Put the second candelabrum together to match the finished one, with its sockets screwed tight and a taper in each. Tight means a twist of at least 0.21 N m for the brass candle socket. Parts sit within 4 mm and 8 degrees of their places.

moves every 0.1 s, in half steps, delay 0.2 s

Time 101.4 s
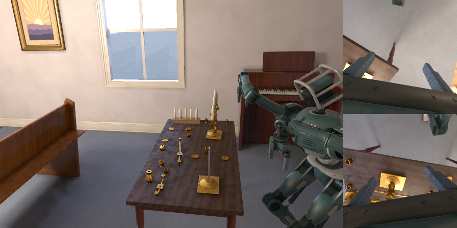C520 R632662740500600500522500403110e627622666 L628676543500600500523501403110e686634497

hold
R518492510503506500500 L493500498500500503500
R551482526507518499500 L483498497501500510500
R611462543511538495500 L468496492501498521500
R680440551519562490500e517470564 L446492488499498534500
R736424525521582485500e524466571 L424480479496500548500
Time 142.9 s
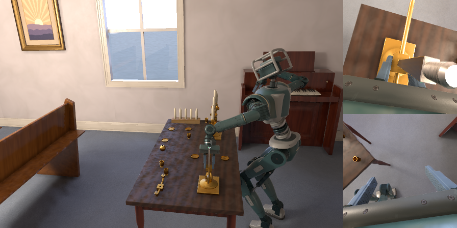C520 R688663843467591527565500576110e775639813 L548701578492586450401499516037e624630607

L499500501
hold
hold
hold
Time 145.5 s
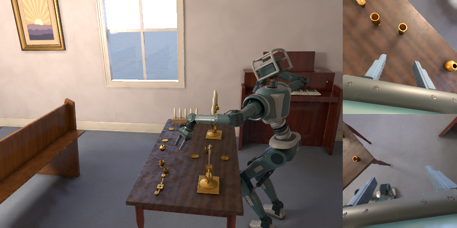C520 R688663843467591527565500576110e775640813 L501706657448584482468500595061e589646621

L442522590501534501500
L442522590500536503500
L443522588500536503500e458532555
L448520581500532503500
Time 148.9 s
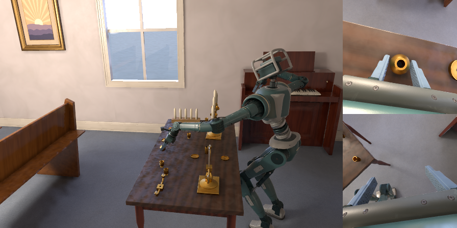C520 R688663843467591527565500576110e775640813 L476726693443582510518501598044e569666648

L500500500500500500490
L500500500500500500490
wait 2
L501498499
L504486499
L511472497501504501500
L535452496501512501500
L562440490500520500500
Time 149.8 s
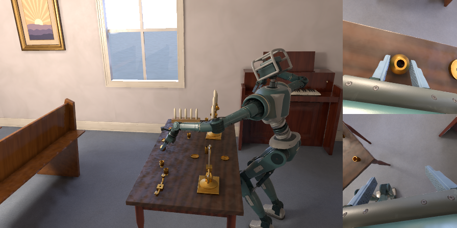C520 R688663843467591527565500576110e775640813 L478724692443582510519500598044e570665646

L578434488501524499500
L582432487501526499500
L585430487500528500500
L585430487500528500500
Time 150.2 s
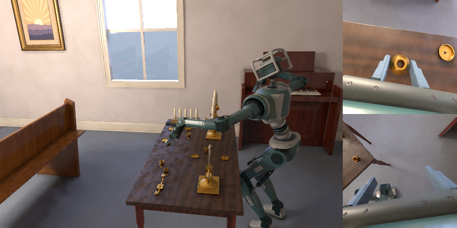C520 R688663843467591527565500576110e775640813 L493710690446582520535500594044e579655631

L585430487501528499500
L585428487501528499500
L586428489500528500500
L586430489500528500500e570464460
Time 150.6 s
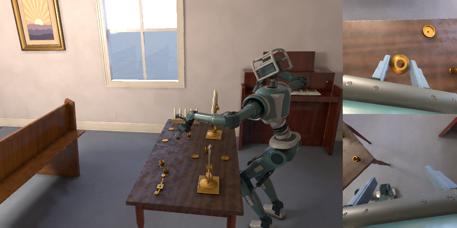C520 R688663843467591527565500576110e775640813 L510697687451582529551500586044e592643618

L585430487501528499500e571472464
L585430487501528499500e570482469
L585428487501528501500
L585428487501528501500
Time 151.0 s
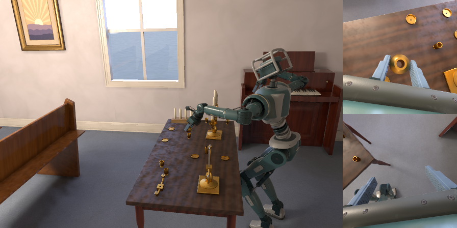C520 R688663843467591527565500576110e775639813 L528682684458582539568500573044e608636610

L585430487500528500500
L585430487500528500500
L587428486501528499500
L587430486501528499500
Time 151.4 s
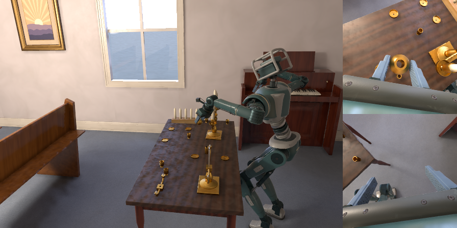C520 R688663843467591527565500576110e775639813 L547667681466582546581501558044e622635606

L578436488500526500500
L567444488500522500500
L552456491503516500500
L538466494503512500500e507512499
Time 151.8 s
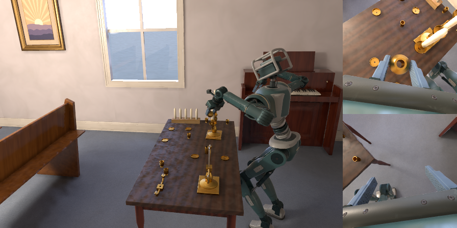C520 R688663843467591527565500576110e775639813 L567652678477582552592501540044e631637604

L521480496500508500500
hold
hold
hold
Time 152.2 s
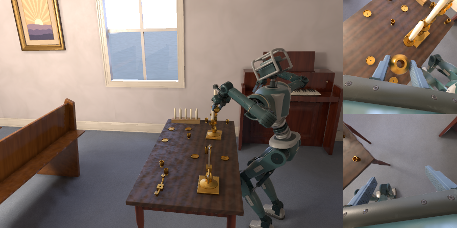C520 R688663843467591527565500576110e775639813 L572648677480582554594500534044e632639604

hold
B499502500
B497505500
B495509500
B493512500
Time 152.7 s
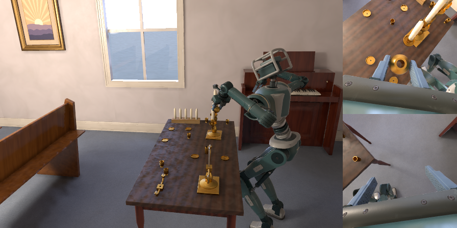C520 R688663842467591527565501576110e775639812 L572648676480582554594500534044e632639603

B491516500
B489519500
B487522500
B485525500
